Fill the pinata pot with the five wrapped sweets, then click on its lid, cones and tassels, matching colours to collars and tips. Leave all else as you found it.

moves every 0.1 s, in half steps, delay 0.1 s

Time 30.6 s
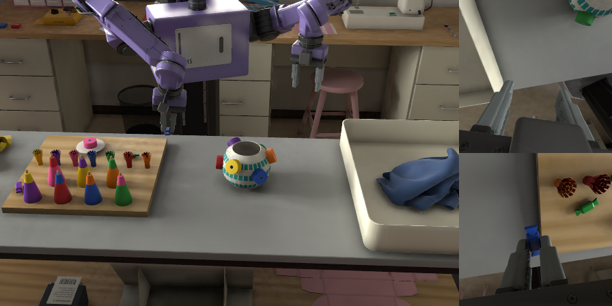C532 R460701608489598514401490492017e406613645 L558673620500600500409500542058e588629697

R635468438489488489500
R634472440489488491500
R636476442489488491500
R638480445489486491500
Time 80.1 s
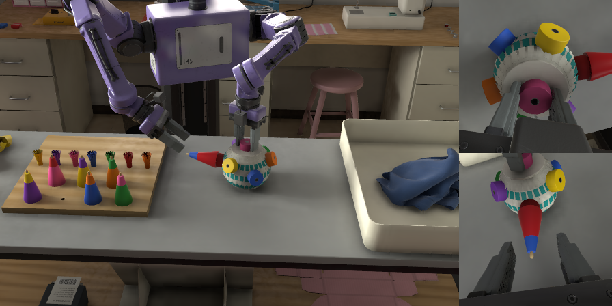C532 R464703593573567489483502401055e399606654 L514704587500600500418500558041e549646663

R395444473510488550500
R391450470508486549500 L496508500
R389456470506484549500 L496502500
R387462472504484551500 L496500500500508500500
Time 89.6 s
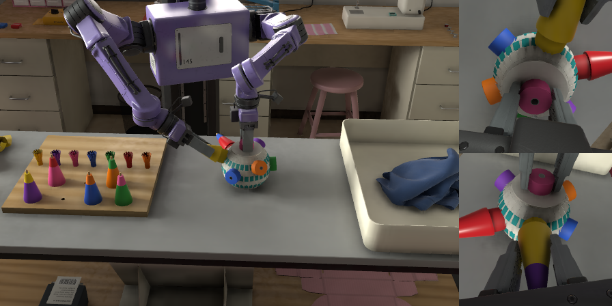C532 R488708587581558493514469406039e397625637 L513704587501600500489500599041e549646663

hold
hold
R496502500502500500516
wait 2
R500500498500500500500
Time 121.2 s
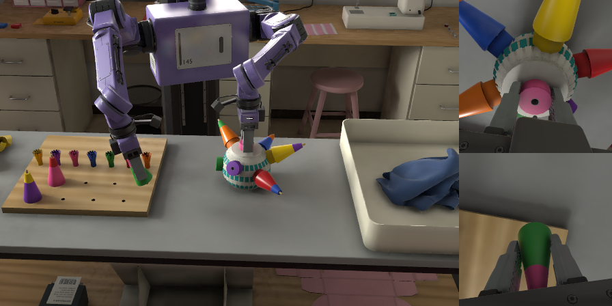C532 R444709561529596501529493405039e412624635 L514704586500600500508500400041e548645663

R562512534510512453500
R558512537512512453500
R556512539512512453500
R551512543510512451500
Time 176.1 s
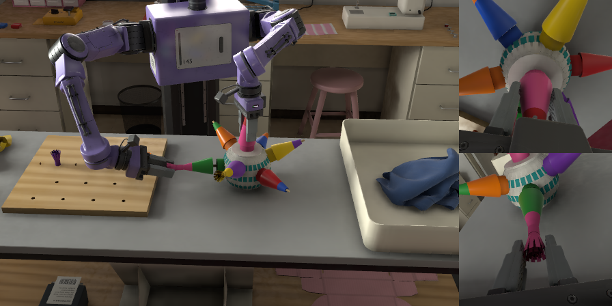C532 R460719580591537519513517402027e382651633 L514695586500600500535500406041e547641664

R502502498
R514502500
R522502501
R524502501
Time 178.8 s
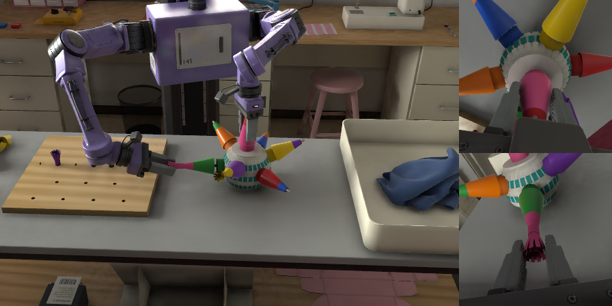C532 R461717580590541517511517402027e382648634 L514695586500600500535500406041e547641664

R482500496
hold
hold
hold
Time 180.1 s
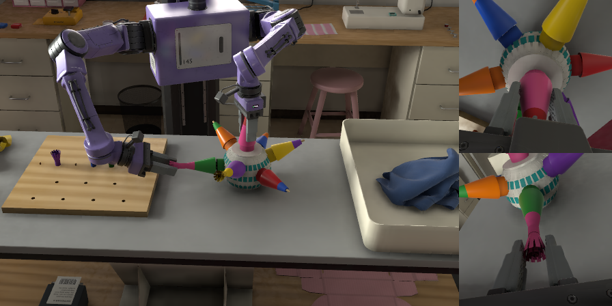C532 R464717580590541517511517402027e383648633 L514695586500600500535500406041e547641664

R518504500
R518504500
hold
R516502502 L500514500500502502500
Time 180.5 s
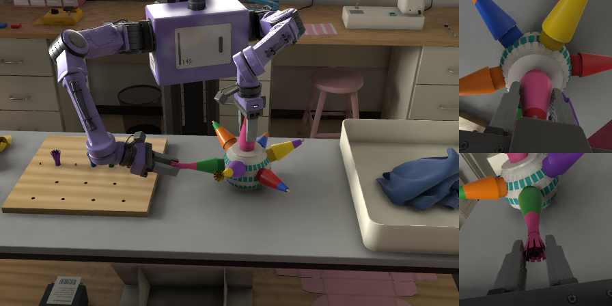C532 R464718580590541517511517402027e384648633 L514695586500600500535500406041e547641663

R510502501
R504500500
hold
hold
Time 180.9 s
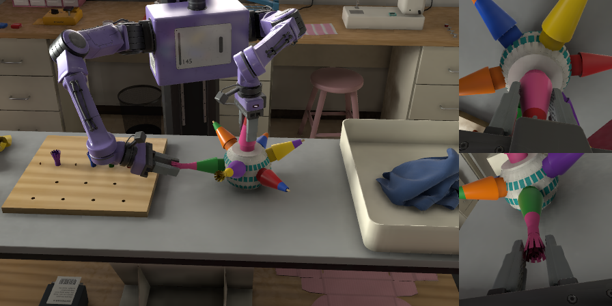C532 R464718580590541517511517402027e384648633 L514695586500600499535500406041e548641664

hold
R500500500
R496500500
hold
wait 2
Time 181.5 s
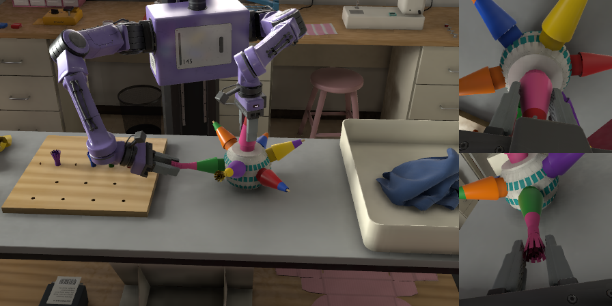C532 R464717580590541517511517402027e384648633 L514695586499600499535500406041e548641664

R496500498500500500516 L500514500
L498514500
R496500498
R500502498 L500514500
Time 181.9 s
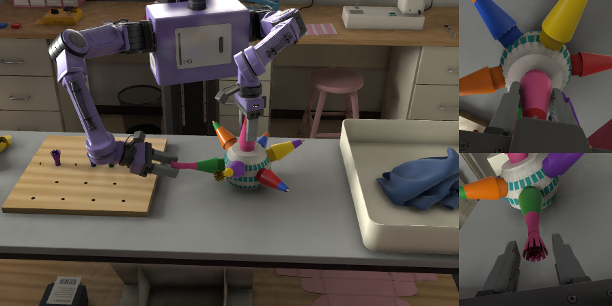C532 R464717580590541517511517402043e383648633 L514695586500600499535500406041e548641664

R486496496500498502500
R461484493501498506500
R441476491500494514500
R432472494499490526500
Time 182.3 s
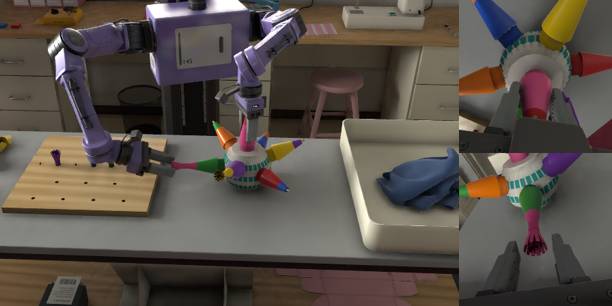C532 R459715580588543518511517402043e382646634 L514695586499600499535500406041e548641664

R434472500497486538500
R435472506495484544500
R438472512494482546500e507438523
R439472519492484545500
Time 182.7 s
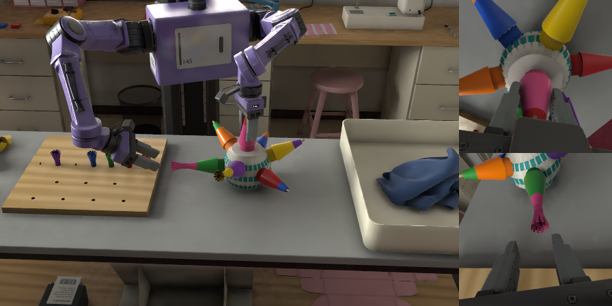C532 R448710580575562523515518403043e382637637 L514695586499600499535500406041e548641664

R442474525490484547500
R446476530488486547500
R447480534488488547500 L500510500
R447482536486490547500 L500504500
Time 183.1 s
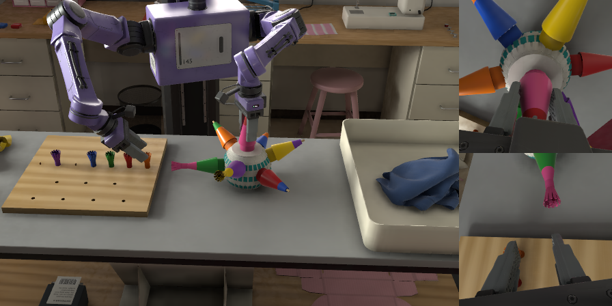C532 R438706585555580524519516403043e384626643 L514695586499600499535500406041e548641664

R449484536484490546500 L500500500500492498500
R449484536484492546500 L500500500500478498500
R449484534482492546500 L500500500500452500500
R449486534482496546500e538436553 L500500500500426500500
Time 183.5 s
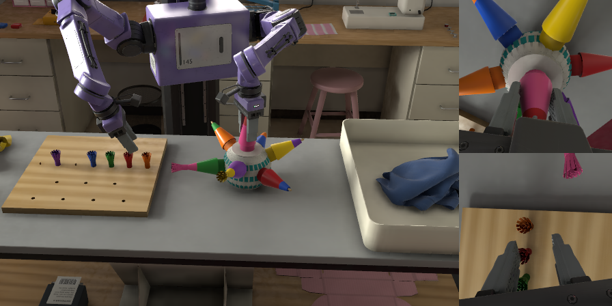C532 R430703591531593517519512403043e388614651 L514695586500600500545500411041e548641664

R450488532482496546500e542440552 L500500500500406500500
R450488532482498546500 L500500500500398500500
R450492530482498546500 L500500500500404500500
R448496528482500546500 L500500500500420500500
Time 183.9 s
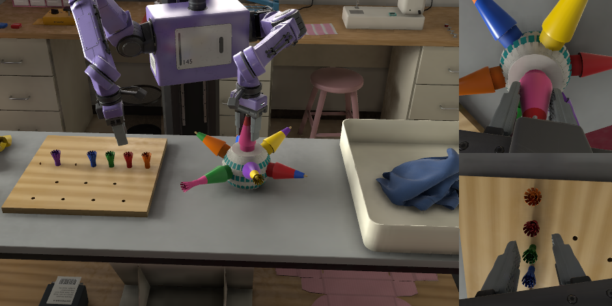C532 R421702596506600507518506402043e395604660 L514695586500600500585500447041e547641664

R451508522483500542500 L500500500500444500500
R458524515483500538500
R469530506486500531500
R484524502 L500500500500496500500
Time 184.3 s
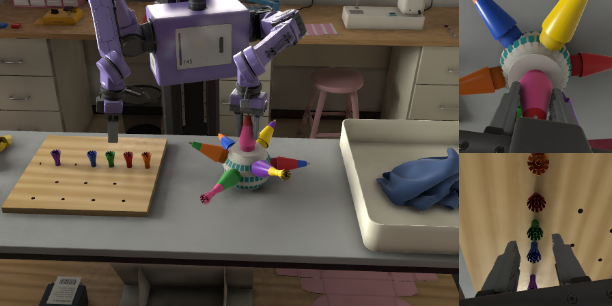C532 R414704599483599498517501402043e407599664 L514695586500600500595500469041e547642664

hold
hold
hold
hold
R498524502e496508483 L500504500
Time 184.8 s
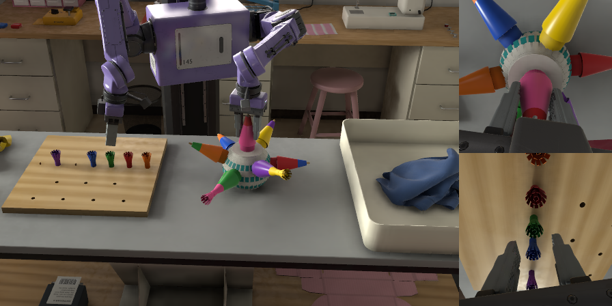C532 R413706599480598496517500402043e410598664 L514695586500600500595500469041e547641664

R494550501502500500500e498516469 L500508500
R490570501e503524456
R486574496e506528454
R488564497e507524463
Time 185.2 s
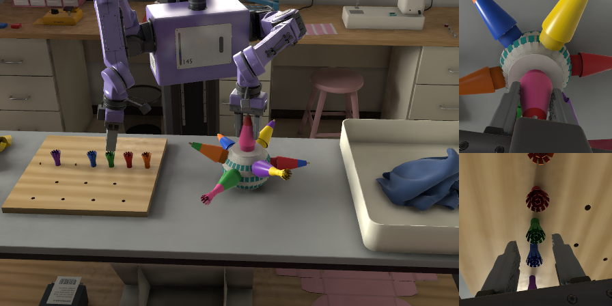C532 R412713599479598497517501402043e410602658 L514695586500600499595500469041e548641664

R490548497e504520470
R494528499e502512484
R498514500e501504492
Re500502498
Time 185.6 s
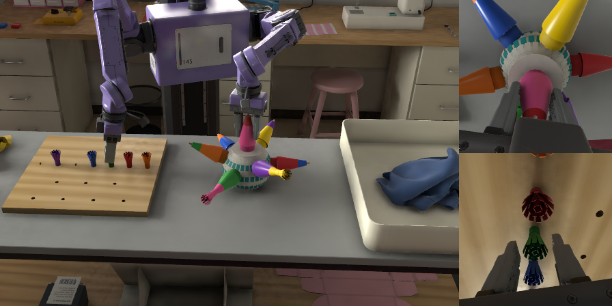C532 R410721599479598497517501402043e410604654 L514695586500600499595500469041e548642664

R502502500500500500481
hold
hold
R500500498
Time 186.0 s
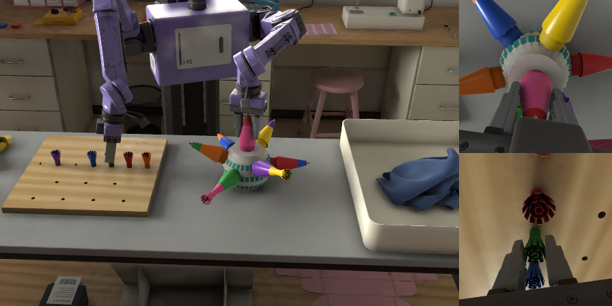C532 R410721599479598497517501402027e410604654 L514695586500600499595500469041e548642664

R500496498500500500497
R500478498
R502458498500500498500
R513444496500502486500
R525438491501504472500
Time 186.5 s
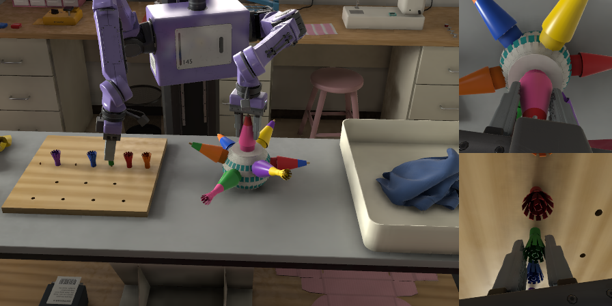C532 R411717599480598497517500402026e408602657 L514695586500600499595500469041e548642664

R538438485503506462500
R547440482503508456500e409512521
R553444476504508454500
R558448475504508454500
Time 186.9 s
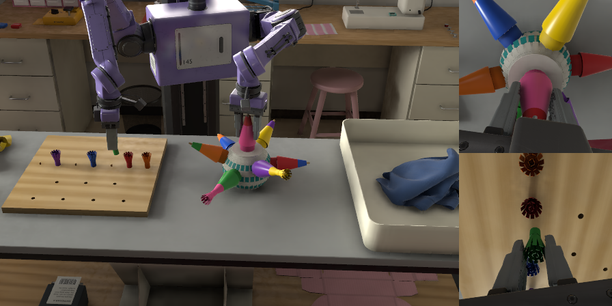C532 R417707596501600498514498401026e394603662 L514695586500600499595500469041e548642664

R562452473504506454500
R566456472504506454500
R568460470504506454500
R570466472504506454500
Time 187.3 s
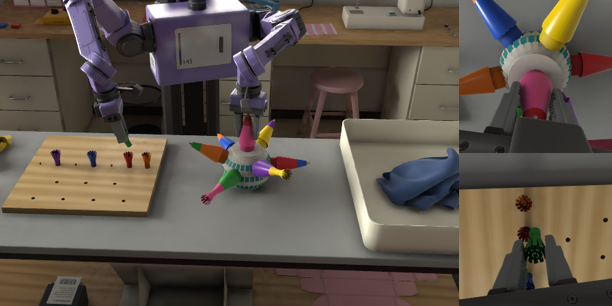C532 R427699592527596500509497400026e385608661 L514695586500600499595500469041e548641664

R574472475504508454500
R577478479504508454500
R581486484504508454500e459550475
R582492490504508454500e459554475
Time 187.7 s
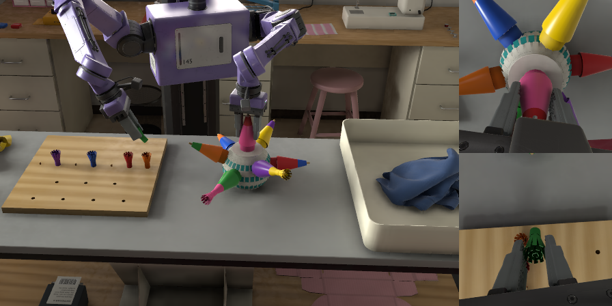C532 R439695588551586500505498400026e379614657 L514695586500600499595500469041e548641664

R581500496504508454500e461558475
R581506500504508454500e463562475
R578512502503506456500
R570514501503506462500
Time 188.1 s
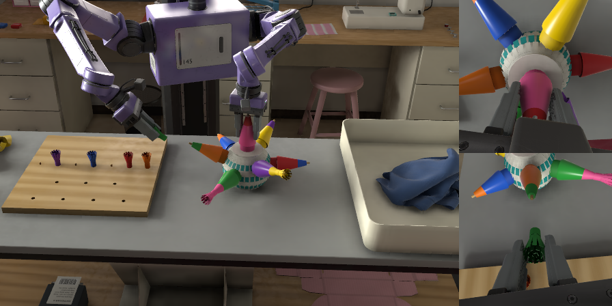C532 R453695588571570500500499400026e373624653 L514695586500600499595500469041e548642664

R548512500501504474500
R526506499
R510504499499502494500
hold
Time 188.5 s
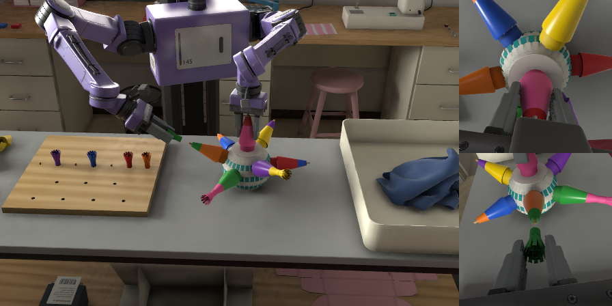C532 R461696588580560499498500400027e371629650 L514695586500600499595500469041e548642664

R502502500
hold
hold
R508506497502496500500
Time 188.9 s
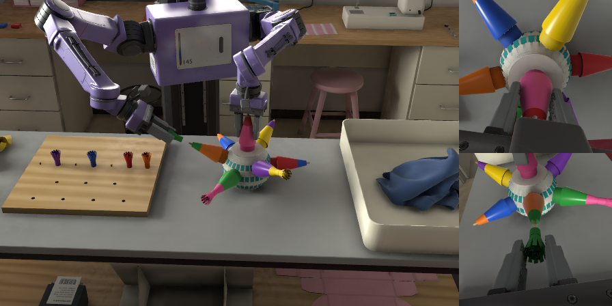C532 R461696588581559498498500400027e371630650 L514695586500600499595500469041e548642664

R519510496504494500500
R525514497504494500500
R525514497
R524512499
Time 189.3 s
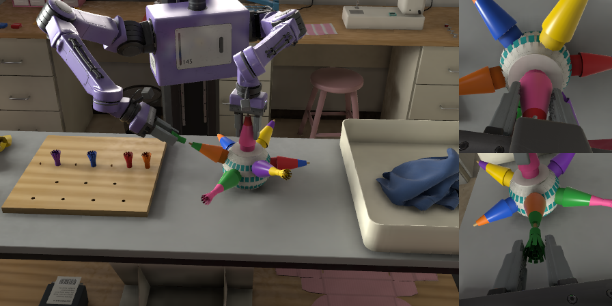C532 R464698588581559501501502400027e374630647 L514695586500600499595500469041e548642664

R522510499
R522510499
R518510498
R514508498
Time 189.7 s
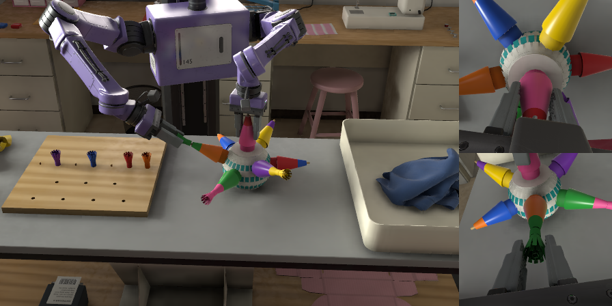C532 R468700587581559502501502400027e376630645 L514695586500600499595500469041e548642664

R510504499
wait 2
R506502499
R502502500
hold
R502500500
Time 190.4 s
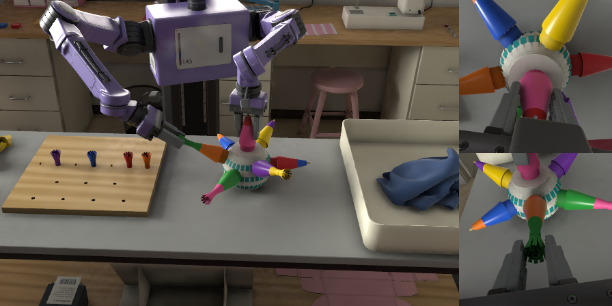C532 R468700587581559501500502400027e376631645 L514695586500600499595500469041e548642664

hold
hold
R500500500
R498498500
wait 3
